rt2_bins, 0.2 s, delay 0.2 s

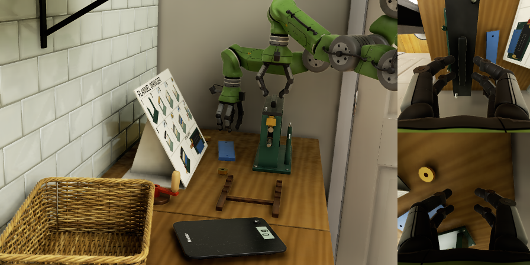R 594 -354 950, 1 0 -100, -36 -93 0, 42, tips 18 -29 146, 18 28 147, -18 29 146, -18 -29 146. L 436 -166 1124, 1 1 -100, 100 0 1, 33, tips 19 25 147, 18 -25 146, -18 -24 146, -18 25 147. Base. Camera 371 1549 1442, 17 -95 -26, -98 -19 5

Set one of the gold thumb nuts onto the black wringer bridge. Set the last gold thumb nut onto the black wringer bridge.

0 140 144 126 128 128 128 171 128 128 128 128 128 128 128 128 128 128 128 128 156 149 117 128 128 131 172 128 128 128 128 128 128 128 128 128 128 128 128 128 128 128
